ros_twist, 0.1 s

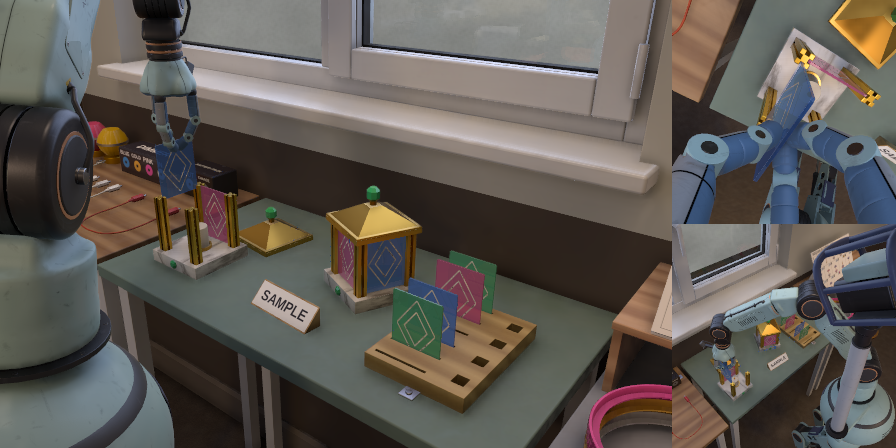R 406 367 219, 0 0 -100, 1 -100 0, 1, tips 0 -9 147, 7 5 147, -6 4 147. Base. Camera -244 -576 547, 69 60 -41, 65 -76 -1

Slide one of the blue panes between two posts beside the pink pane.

twist: {linear: {x: 0.000, y: 0.000, z: -0.031}, angular: {x: 0.00, y: 0.00, z: 0.00}}
gripper: {position: 0.000}
thumb: {thumb_x: 0.000, thumb_y: 0.000, thumb_z: 0.000}
index: {index_x: 0.000, index_y: 0.000, index_z: 0.000}
middle: {middle_x: 0.000, middle_y: 0.000, middle_z: 0.000}
cmd_vel: {linear: {x: 0.000, y: 0.000}, angular: {z: 0.00}}
